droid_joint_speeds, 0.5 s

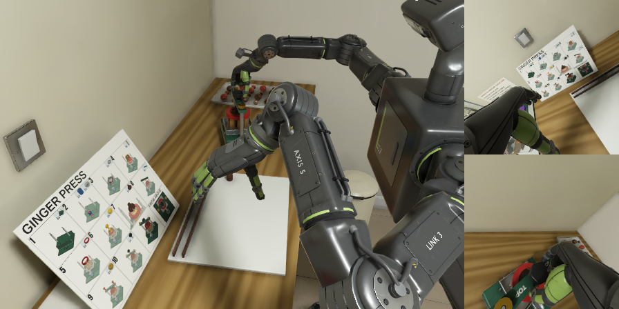R joints 121 81 -116 95 65 -70 71, 498 -533 218, 13 11 -98, 64 -77 0, 37, tips 15 11 124, 15 82 126, 6 43 74, -10 40 66, -21 39 59. L joints 89 51 -58 121 71 -102 62, 450 195 307, 0 0 -100, -100 0 0, 96, tips 15 12 123, 21 -106 124, 4 -106 125, -13 -107 122, -28 -104 102. Torso joints 441. Base. Camera 385 726 736, 9 -84 -54, -99 -11 -1

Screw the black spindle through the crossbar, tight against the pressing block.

[-0.13, 0.14, 0.12, -0.39, 0.99, 0.54, -1.60, 0.61, 0.000, 0.000, 0.000, 0.000, 0.000, 0.000, 0.000, 0.000, 0.000, 0.000, 0.000, 0.000, 0.000, 0.000, 0.000, 0.00, 0.00, 0.00, 0.00, 0.00, 0.00, 0.00, 0.00, 0.000, 0.000, 0.000, 0.000, 0.000, 0.000, 0.000, 0.000, 0.000, 0.000, 0.000, 0.000, 0.000, 0.000, 0.000, 0.000, 0.000, 0.000, 0.000]
